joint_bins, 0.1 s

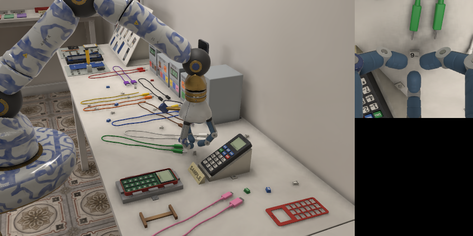R joints 0 38 -21 90 15 54 -58, 554 -134 30, 0 -1 -100, 85 52 0, 18, tips 0 -17 133, 15 8 133, -14 8 133. Torso joints 458. Base. Camera 188 -949 567, 32 83 -45, 93 -36 0

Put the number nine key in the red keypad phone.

129 131 129 129 129 124 127 32 128 128 128 128 128 128 128 128 128 128 128 128 128
